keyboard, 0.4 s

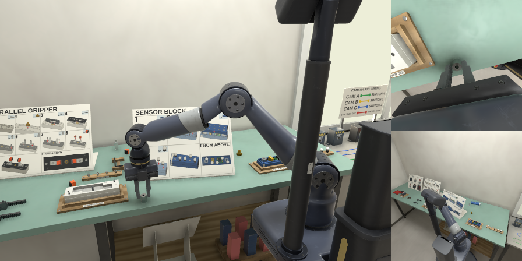R -191 556 853, 1 100 0, 96 -1 29, 26. Base. Camera 586, 0 35 94, 100 1 0

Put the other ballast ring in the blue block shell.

> r14 x26
